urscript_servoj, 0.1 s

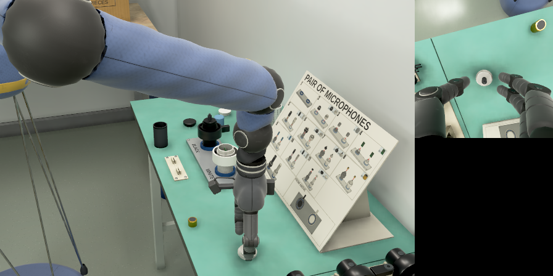R joints 99 82 -125 107 -65 -7 46, 539 -641 847, 0 0 -100, 37 93 0, 58, tips 0 -41 176, 15 40 178, -15 40 178. Torso joints 794. Base. Camera 138 -1417 1576, 32 82 -48, 93 -37 0
servoj([1.7198, 1.4263, -2.1733, 1.8759, -1.1296, -0.1144, 0.8003])
rq_move(157)
set_thumb([0.000, -0.041, 0.176])
set_index([0.015, 0.040, 0.178])
set_middle([-0.015, 0.040, 0.178])
set_torso([0.794])
set_base([0.000, 0.000, 0.0000])

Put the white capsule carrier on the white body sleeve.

servoj([1.7092, 1.4210, -2.1753, 1.8678, -1.1166, -0.1156, 0.7972])
rq_move(166)
set_thumb([0.000, -0.036, 0.176])
set_index([0.015, 0.035, 0.178])
set_middle([-0.015, 0.035, 0.178])
set_base([0.000, 0.000, 0.0001])
